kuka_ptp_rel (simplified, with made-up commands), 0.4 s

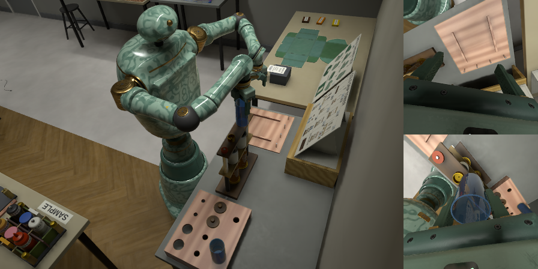R joints 95 7 -76 89 -138 132 147, 429 20 445, 0 0 -100, 92 -40 0, 57. L joints 65 80 -73 130 111 -102 -128, 329 347 295, 0 0 -100, 49 87 0, 100. Torso joints 397. Base. Camera 866 -772 1234, -46 53 -72, 82 56 -11

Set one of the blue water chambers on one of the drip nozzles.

R: PTP_REL {A1 -0.72, A2 -3.30, A3 0.38, A4 1.44, A5 -0.64, A6 0.43, A7 4.32}
R: GRIP(48.1)
L: PTP_REL {A1 0.02, A2 -0.06, A3 0.00, A4 -0.01, A5 0.03, A6 -0.06, A7 0.06}
